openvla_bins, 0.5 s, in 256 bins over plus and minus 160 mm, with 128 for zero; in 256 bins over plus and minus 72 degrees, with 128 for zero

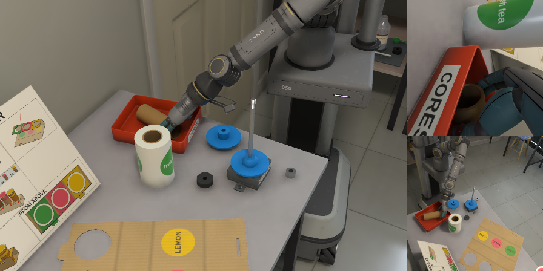R -89 -22 1235, -41 37 84, -66 51 -55, 45, tips 13 9 104, 20 66 106, 5 67 106. Base. Camera 831, -3 -75 -66

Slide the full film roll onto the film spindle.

127 92 97 126 129 127 255 128 112 127 128 144 127 128 145 127 128 128 128
